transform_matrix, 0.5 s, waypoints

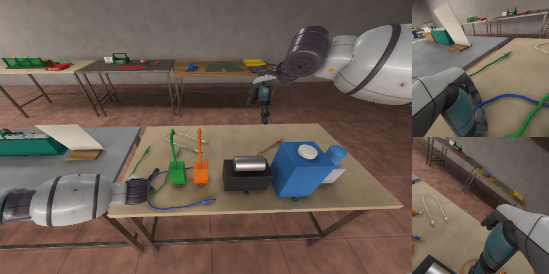R 612 -273 1249, 0 0 -100, 100 0 0, 119, tips 21 -14 152, 30 130 154, 6 130 155. L 581 252 839, 28 -20 -94, -59 -81 0, 4, tips 25 -39 133, 27 -73 135, 8 -55 93. Base. Camera 123 -10 1549, 75 -9 -65, -11 -99 0
right matrix: 0.001 1.000 0.001 0.612 1.000 -0.001 0.000 -0.273 0.000 0.001 -1.000 1.249; gripper: 0.119; thumb: 0.021 -0.014 0.152; index: 0.030 0.130 0.154; middle: 0.006 0.130 0.155
left matrix: 0.761 -0.587 0.276 0.581 -0.553 -0.810 -0.196 0.252 0.339 -0.003 -0.941 0.839; gripper: 0.004; thumb: 0.025 -0.039 0.133; index: 0.027 -0.073 0.135; middle: 0.008 -0.055 0.093
base: 0.000 0.000 0.000

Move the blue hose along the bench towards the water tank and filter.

right matrix: 0.000 1.000 0.001 0.612 1.000 0.000 0.000 -0.273 0.000 0.001 -1.000 1.248
left matrix: 0.761 -0.587 0.277 0.582 -0.554 -0.809 -0.195 0.251 0.339 -0.005 -0.941 0.836; gripper: 0.000; thumb: 0.024 -0.044 0.134; index: 0.028 -0.064 0.135; middle: 0.008 -0.054 0.093
